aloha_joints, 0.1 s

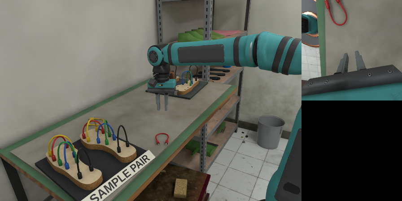R joints 7 -11 108 3 84 60, 534 -47 83, -2 5 -100, 92 39 0, 22. Camera 47 670 490, 56 -73 -39, -81 -58 -6
[0.119, -0.195, 1.892, 0.044, 1.467, 1.049, 0.20]

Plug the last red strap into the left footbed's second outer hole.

[0.064, -0.253, 1.953, 0.167, 1.530, 1.103, 0.20]
